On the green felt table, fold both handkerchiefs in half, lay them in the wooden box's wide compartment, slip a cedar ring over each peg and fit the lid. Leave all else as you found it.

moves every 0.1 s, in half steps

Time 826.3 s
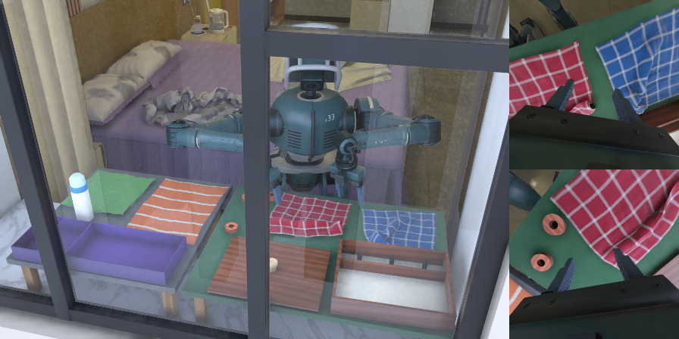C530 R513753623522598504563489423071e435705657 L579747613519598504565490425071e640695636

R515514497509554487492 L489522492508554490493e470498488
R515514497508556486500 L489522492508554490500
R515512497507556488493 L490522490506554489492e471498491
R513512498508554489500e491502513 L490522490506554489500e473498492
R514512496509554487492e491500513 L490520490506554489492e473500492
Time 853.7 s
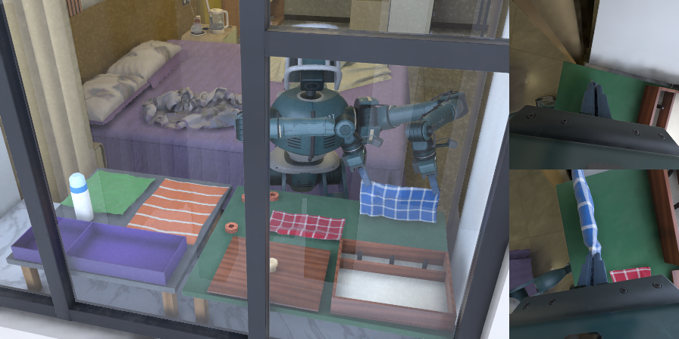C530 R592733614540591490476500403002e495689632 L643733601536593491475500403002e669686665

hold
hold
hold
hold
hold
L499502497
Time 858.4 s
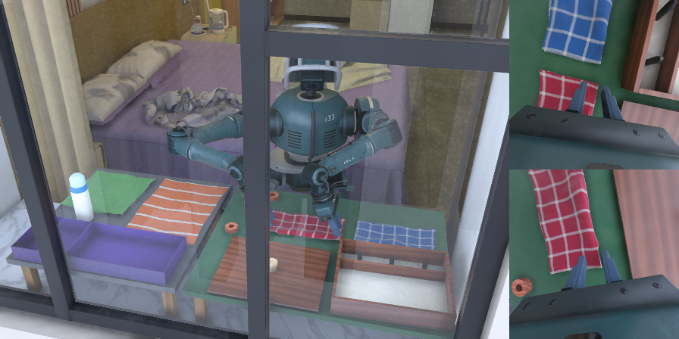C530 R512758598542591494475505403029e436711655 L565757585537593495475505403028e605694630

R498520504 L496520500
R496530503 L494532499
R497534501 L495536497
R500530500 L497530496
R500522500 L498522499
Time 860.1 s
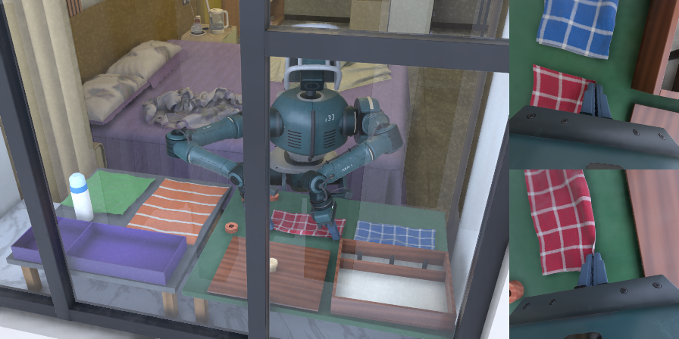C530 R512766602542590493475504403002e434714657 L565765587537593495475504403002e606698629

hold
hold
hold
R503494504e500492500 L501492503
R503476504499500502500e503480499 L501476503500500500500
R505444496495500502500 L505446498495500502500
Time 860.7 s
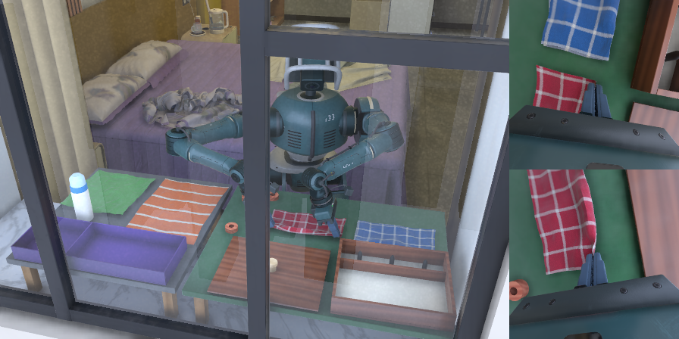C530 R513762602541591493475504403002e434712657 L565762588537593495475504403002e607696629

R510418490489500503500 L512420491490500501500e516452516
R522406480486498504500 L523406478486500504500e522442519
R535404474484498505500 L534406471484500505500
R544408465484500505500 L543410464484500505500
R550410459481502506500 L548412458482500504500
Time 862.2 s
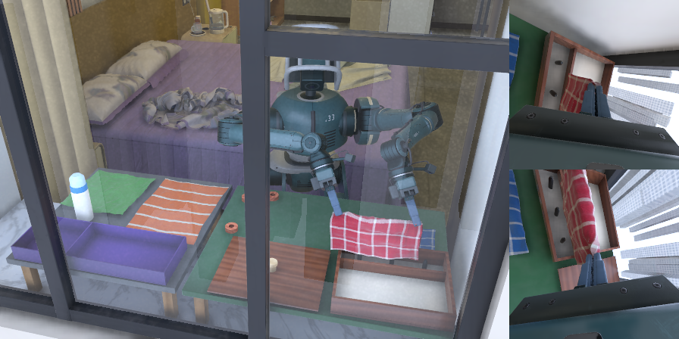C530 R561723555527572436482438424002e481691633 L613723541523573436481438424002e639685640

R560508407464500508500 L561506410465500510500e518532492
R543516400461498508500 L544512403463500509500e498536483
R519526394461498508500 L519522399461500508500e476548469
R500534393461500508500 L498532396460500510500e455558462
R484536400464502508500 L483532402463500509500
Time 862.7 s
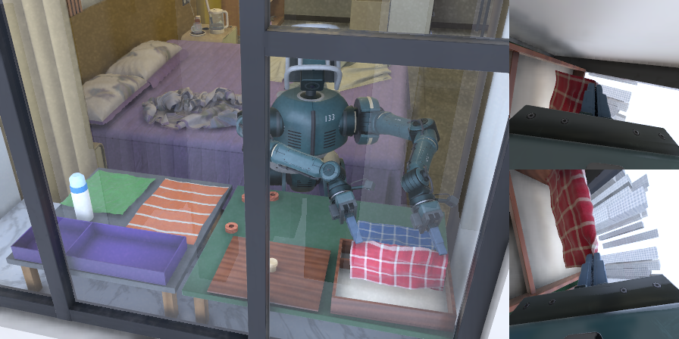C530 R568728528523548415488415448002e501700629 L621728515518549415488415449002e637697634

R478536411468500508500 L479530413468500508500
R481528435476500507500 L481524439477500505500
R487518461484500505500 L485516465484500505500
R492508482 L491504484
L497502494
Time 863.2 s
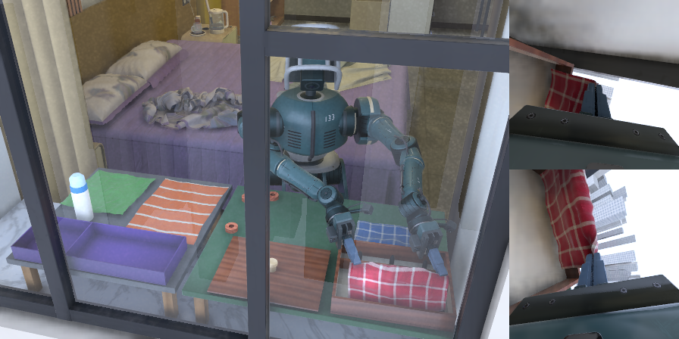C530 R565733516522535409492408462002e511711628 L618732503516536408491408462002e622709627

hold
hold
hold
hold
L498500499
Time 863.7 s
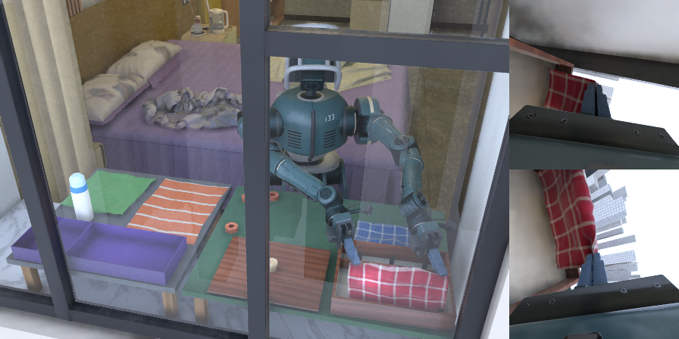C530 R565733516522535409492408462002e511711628 L618732503516536408491408462002e622709627

hold
L498500499
hold
hold
hold
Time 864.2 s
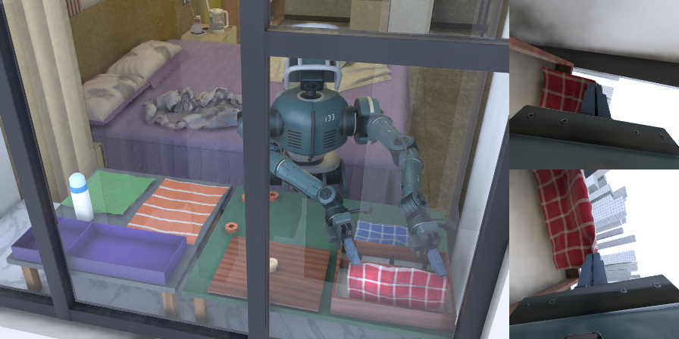C530 R565733516522535409492408462002e511711628 L618732503516536408491408462002e621710627

hold
hold
hold
hold
hold
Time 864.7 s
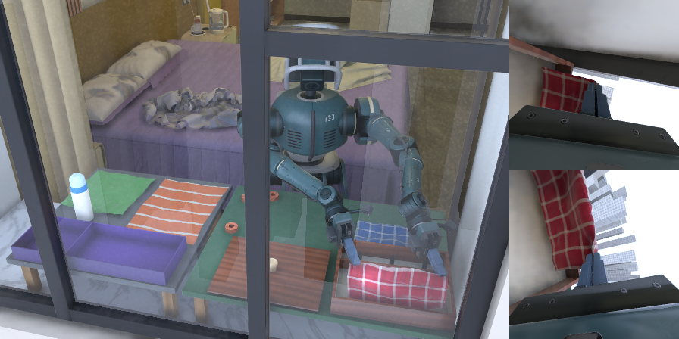C530 R565733516522535409492408462002e511711628 L618732503516536408491408462002e621710627

hold
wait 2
R502510501503500499500 L502512501503498499500
R503524504508502498500 L504524505508498498500
R504538514516502495500 L507538515516500495500
R509544525527500492500 L511544526526500494500
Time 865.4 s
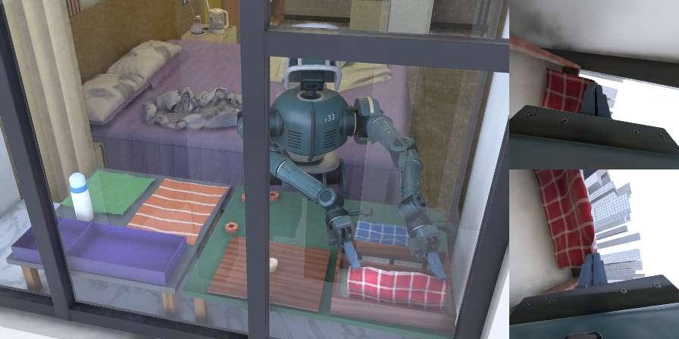C530 R565737517522541411490411456002e511712628 L619737504518542411490411456002e622711627

R510546535535500490500 L510546535534500491500
R511546542540500490500 L508548543540500490500
R513548548542498491500 L511548547542500491500
R515550552542498491500 L512550550542500491500
R512548550537498491500 L512550550539500492500
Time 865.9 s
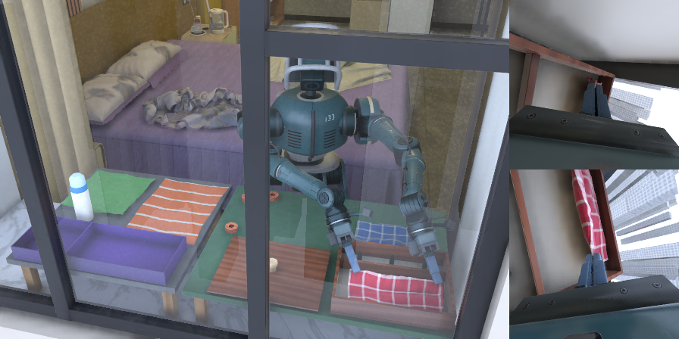C530 R569750529527567431483433428002e510713628 L622750516522568430483432428002e624710628

R510544544532500492500 L510544544533500493500
R508530532523500495500 L508530532523500495500
R507520520515500497512 L505520521514500496512
R502510508
L503504504503500499500
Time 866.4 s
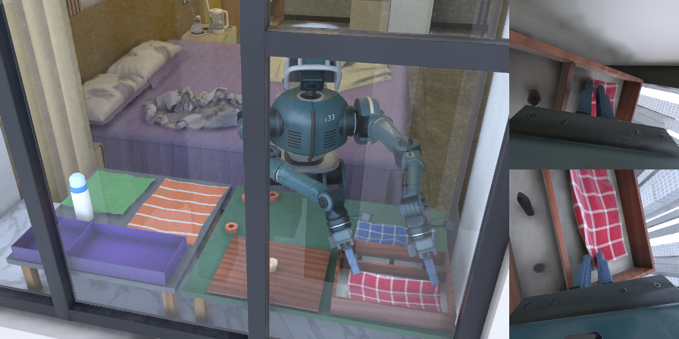C530 R570758536530578444480448417014e510715628 L623757523525579444481448417013e624711628

hold
hold
hold
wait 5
R502488505 L503486504
R502472513501500498504 L505472512500500500504e519472506
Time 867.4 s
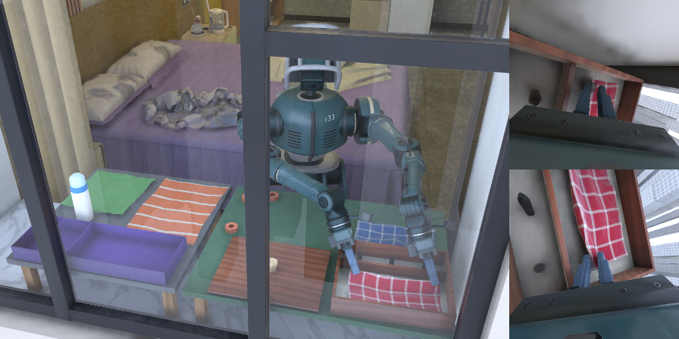C530 R571757536530578444480448417014e509715628 L623757524525579445480448417014e624711628

R506450531505498498500e474466497 L508450527505500498500e530456512
R510440549514498496500 L511440547514500496500
R516450570523500495500 L517450569523500495500
R520474584533500493500 L523474583532500492500
R523484588537498491500 L523486588536500492500
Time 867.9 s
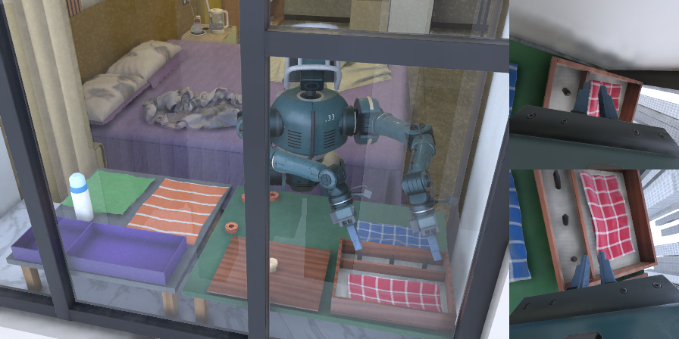C530 R574745551533584458478463410018e502706628 L627745538529586458479463410018e635699633

R523490590537498491504 L522492589537500491504e527472517
R524506593537500491500 L523506590539502492500
R526526590537502491505 L524526589537502491508
R527550576532502492500 L525550575533502490500
R524562561526500494500 L522564560527502492500
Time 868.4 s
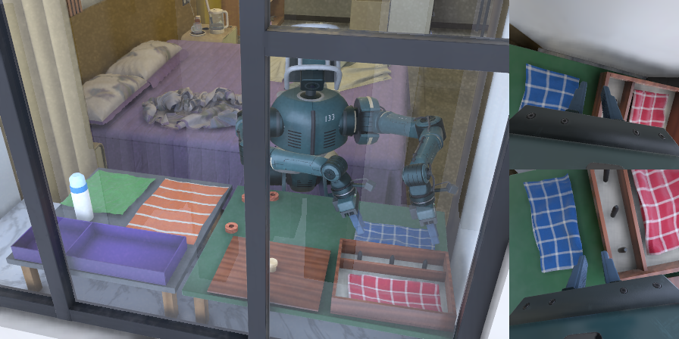C530 R580749575541590486476496403027e498709627 L633749561536592486476495403027e644696637

R518554542518500496500 L516556541520500497500
R509534525510500499500 L509536525512500500500
R504514514 L502514513505500498500
R501504503503500499503
hold
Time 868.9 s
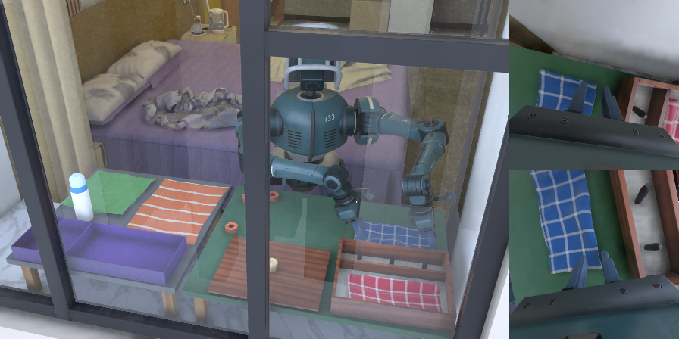C530 R583758581542590494475506403027e497714627 L636757568538592495475505403027e646700637

R500500500500500500500
hold
hold
hold
R500510500 L500510500e498498499
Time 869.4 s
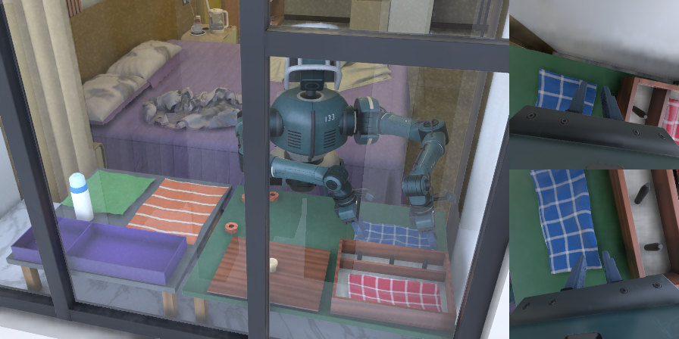C530 R583758581542590494475506403030e497714627 L636757568538592496475505403027e646700637

R499520502 L498522499e498504499
R498532504 L496532498499502502500e501510498
R499536502 L498536499
R500530500499502502500 L500530500
R500522500 L500522500
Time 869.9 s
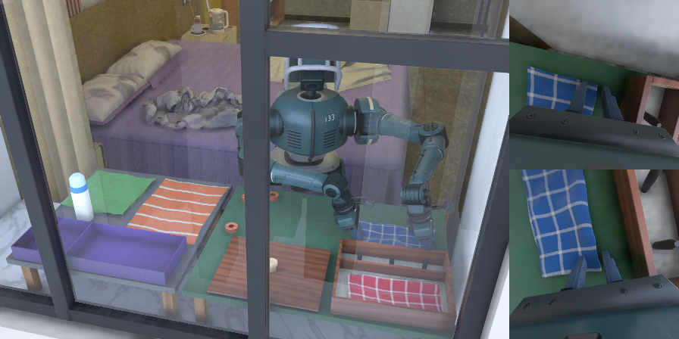C530 R583766582542591494475505403030e497717627 L635765567537593495475505403027e646702637

hold
L500506500
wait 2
R502506505500500500482 L502506505500500500485
R503508511500500500470 L503506511500500500473
R504508514 L504506514
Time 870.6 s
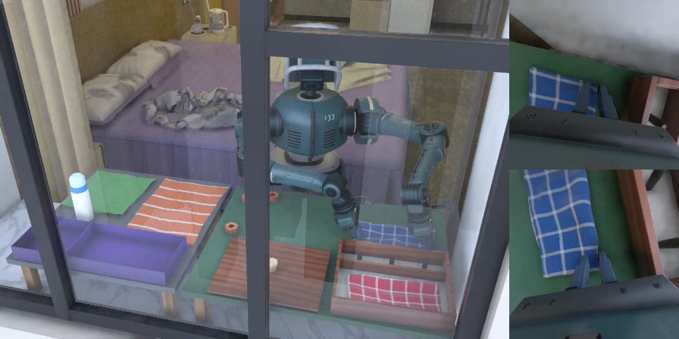C530 R583766584542590493475505403015e496718627 L636765569538593495475505403012e648702637

R503508511 L503506511
R503508511 L502506508
R504508514 L504506509
R505510512 L505506507
R504512509
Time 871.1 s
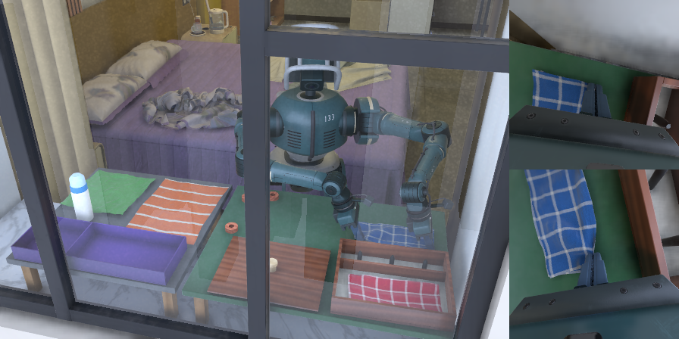C530 R583765584542590492474504404002e495717627 L636765571537593494475504403002e650702639

hold
hold
R503498506502498501500 L504494502
R503480506501498503500 L502476501500500500500
R502450501496498503500 L499444497495500502500
R498422492491498504500 L497418494489498503500
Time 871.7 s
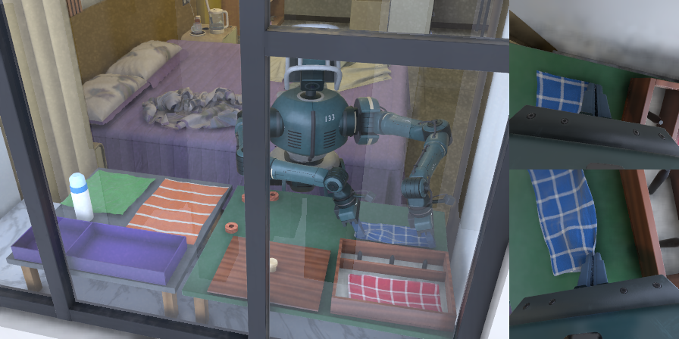C530 R583760585541591492475503403002e495714627 L636760571537593493475503403002e650700640

R496402486486498504500 L496402486486498504500e501456514
R495396479484498505500 L495398479484500505500e497454514
R493394471478498506500 L491396470479500505500e492458514
R489402462474500506500 L489400462474500506500
R485418444466500509500 L485416444466500509500
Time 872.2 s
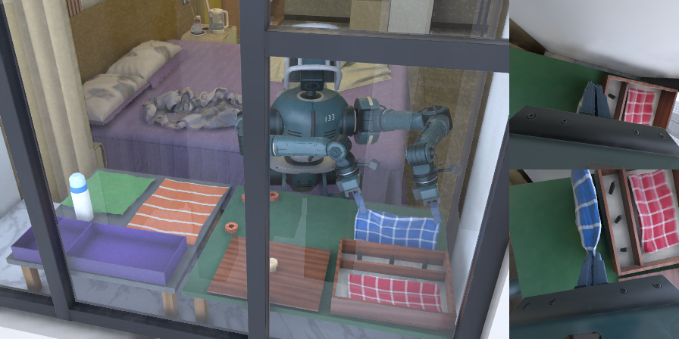C530 R582733578537590476476485404002e498699629 L634733564532592477476485404002e649689643

R480438428458500509500 L479438429458500511500
R479462418456498510500 L477462421455498512500
R478482415456498510500 L478480420456498510500
R477494412453500511500 L477494417456500510500e492512489
R476500411453500511500 L476502414453500511500e492516486
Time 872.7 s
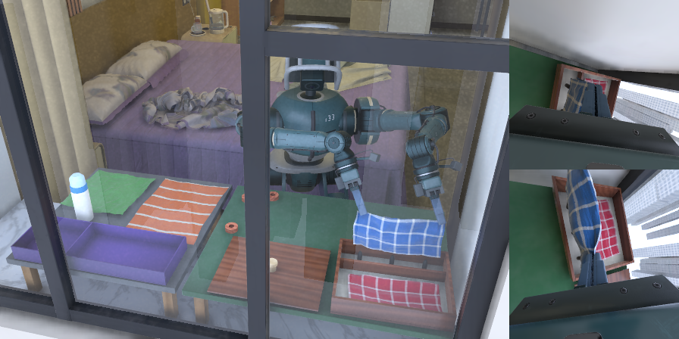C530 R576723556529577443481446418002e499694630 L628722543525578443480447418002e647689641

R474506406456500510500 L475508409453498511500e485526482
R474514401456500510500 L475514404455498512500e474536472
R476524398456500510500 L473524399457500513500e460544465
R474530397458500509500 L474530397458500511500
R478534403464500508500 L476534402461500508500
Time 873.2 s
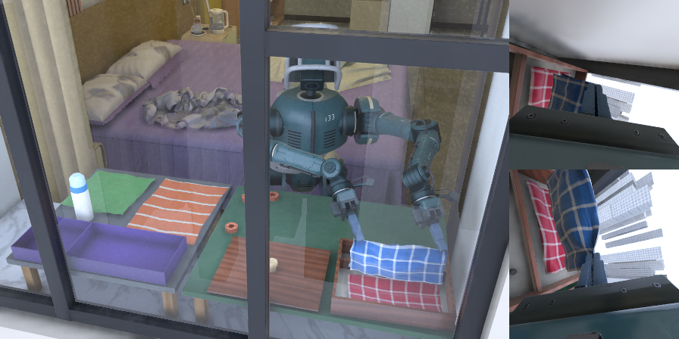C530 R569727530524551417489417446002e502702628 L622727517519552416488417446002e637699633

R480532416469500506500 L478532415467500507500
R485524439477500504500 L484524441477500505500
R491516463485500503500 L491516463486500504500
R495508484 L498506483493500501500
L498504495
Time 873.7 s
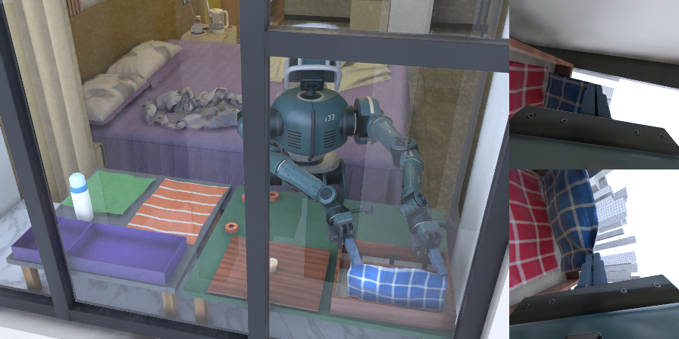C530 R566733516523535409492408462002e512711629 L618732503517536408491408462002e622711627

hold
R502500501
hold
hold
hold
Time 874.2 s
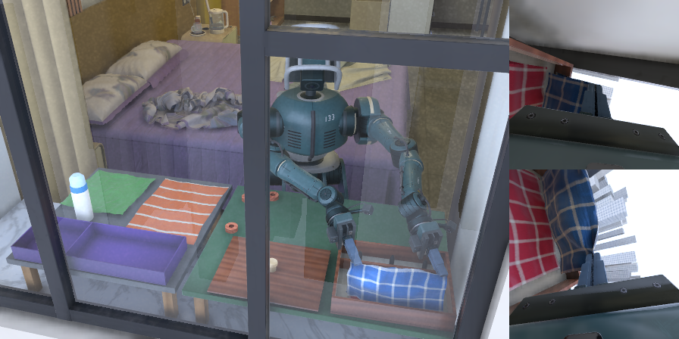C530 R566733516523536409492408462002e512712629 L618732503517536408491408463002e621711627

hold
hold
hold
R502512501501502498500 L504510502503500499500
R503524504506502497500 L506524506507500499500
R505538512516502495500 L507538515518500496500
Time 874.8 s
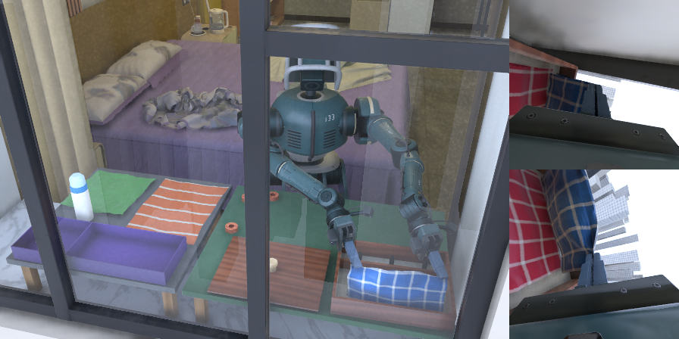C530 R566736516522538410490409459002e512713629 L619736504517539410491409459002e622712627

R507544524527502492500 L509546525526500494500
R509546537535502490500 L509546537534500491500
R511546542540500490500 L513548543540500490500
R513548548542498491500 L511548547542502491500
R513550551542498491500 L510550549542502491500
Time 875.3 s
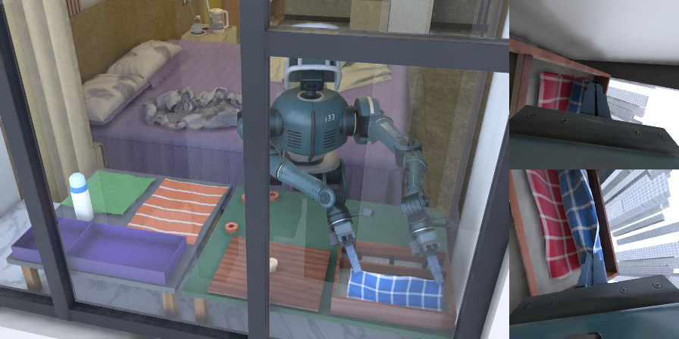C530 R569749527526564428483430431002e511714628 L622749515521566428483430431002e625711628

R513548548537500491500 L512548550539500492500
R511542542532500492500 L510542544532500492500
R508532532523500495500 L507532533523500495500
R505520521515500497512 L505520521515500497512
R501508510 L502510508508500498500
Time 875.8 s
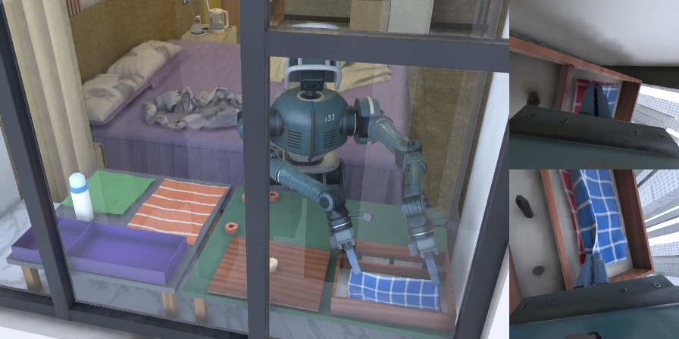C530 R571758536530577444480448417009e511716628 L624757523524579444480448417007e625712628

R501502503503500499500 L501504503
hold
hold
hold
R500488504 L503488504e508484502
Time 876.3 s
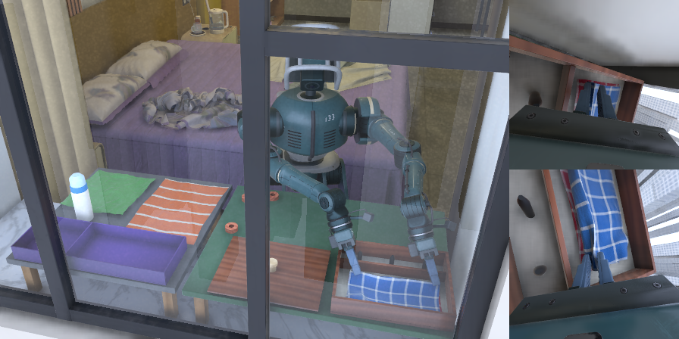C530 R571758536530578445479449417014e512716628 L624757524525580445480449417014e624713628

R501472510500498500504 L504472509500498500504
R503450524503498499500 L505450523504498497500
R508438539511498497500 L508438536511500497500
R511438554521500495500 L512438552521500495500
R515450565531500494500 L516448563531500494500
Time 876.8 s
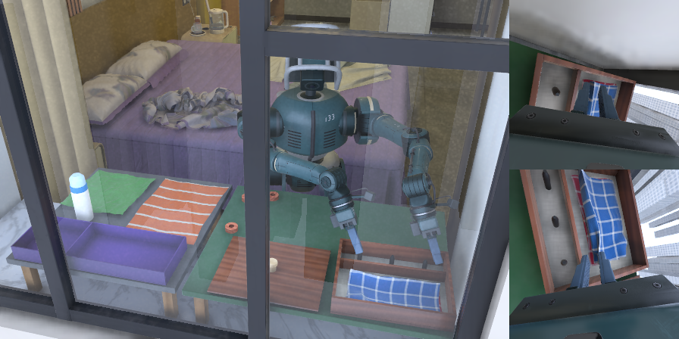C530 R573744546532582453479458412018e506708628 L626743533528584454479459411018e630703630

R514462562533498493500 L516462563532500492500
R513468555532498492500 L513470555529500493500
R510478540522500494500 L510480540523500495500
R505488523514500496500 L505488523515500497500
R503496511 L501494510
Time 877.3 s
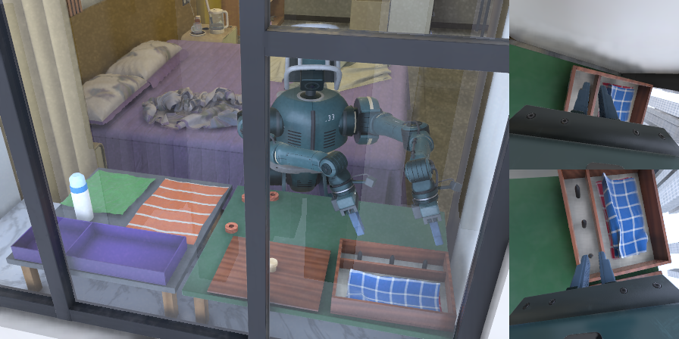C530 R575737557537588472477479405018e507704629 L629737544532591472477479405018e630698631

R503498504 L501498503
hold
hold
R498504487495500502500 L497504489496500500500
R496508475489500503500 L491508475489500503500
